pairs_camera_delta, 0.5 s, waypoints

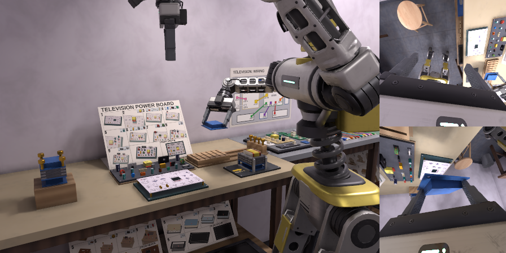R 106 -17 1349, -35 81 -46, 87 10 -49, 88. L -51 -183 821, 2 98 22, -10 -21 97, 110. Base. Camera 489, -2 -98 -22

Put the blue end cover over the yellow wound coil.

R: position x=+1 y=-1 z=+0 rotation rx=+0.0 ry=+0.0 rz=+0.1 grip=-10 | L: position x=+1 y=-1 z=+0 rotation rx=+0.0 ry=+0.0 rz=+0.1 | base forward=-138 left=-4 turn_left=+3.3
